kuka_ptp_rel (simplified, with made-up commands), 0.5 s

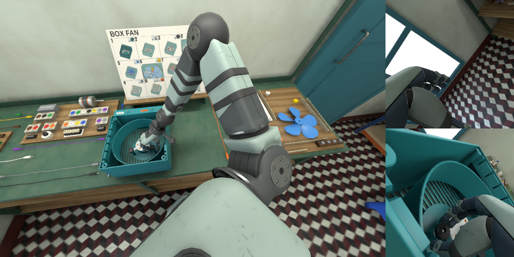R joints 127 16 12 119 -16 2 -73, 428 -86 65, 0 0 -100, 39 92 0, 31, tips 13 18 104, 20 61 105, 5 61 105, -8 34 56. L joints 153 33 -103 127 -58 8 -34, 141 589 169, 0 0 -100, -63 -78 0, 81, tips 13 10 103, 18 -89 104, 3 -89 105, -11 -90 102. Torso joints 719. Base. Head -43 57. Camera 104 -47 639, 40 -37 -84, -68 -74 0

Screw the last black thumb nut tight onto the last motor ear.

R: PTP_REL {A1 -7.22, A2 -11.08, A3 -3.25, A4 -24.81, A5 -11.32, A6 -45.90, A7 -33.72}
R: GRIP(30.6)
L: PTP_REL {A1 0.08, A2 0.03, A3 -0.12, A4 0.03, A5 -0.07, A6 -0.03, A7 -0.11}
